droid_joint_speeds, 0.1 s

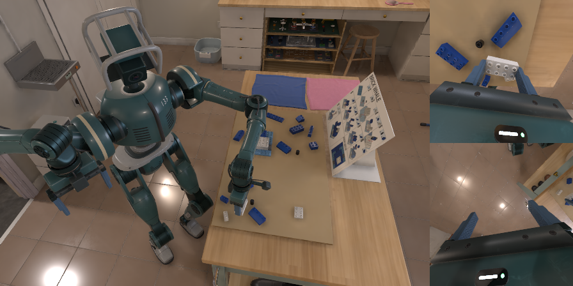R joints -5 126 34 102 -47 104 -150, 339 -341 378, 0 0 -100, 0 100 0, 110. L joints 87 22 -91 83 -92 88 86, 508 74 71, 0 0 -100, 43 -90 0, 63. Torso joints 392. Base. Camera 913 -365 1008, -54 45 -71, 68 74 -5

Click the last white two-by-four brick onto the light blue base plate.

[0.00, 0.00, 0.00, 0.00, 0.00, 0.00, 0.00, 0.00, 0.01, 0.84, 0.00, 0.86, 0.00, 0.02, -1.03, 0.52, 0.000, 0.000, 0.000, 0.00]
